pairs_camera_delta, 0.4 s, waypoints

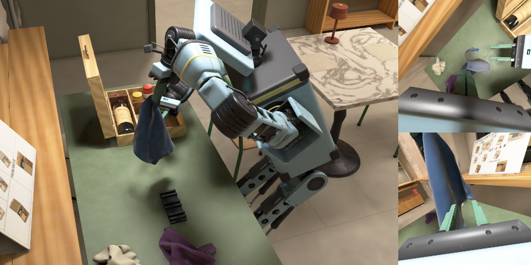R -166 -38 1567, -40 64 -65, -92 -26 30, 35. L -135 -111 1389, -38 79 48, 55 -22 81, 2. Base. Camera 1192, 3 -78 -62

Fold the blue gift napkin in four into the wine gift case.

R: position x=+2 y=+2 z=-15 rotation rx=-0.6 ry=+4.6 rz=+4.0 | L: position x=+0 y=-2 z=+2 rotation rx=+0.3 ry=-6.0 rz=-4.8 grip=+2 | base forward=+0 left=+0 turn_left=+0.0
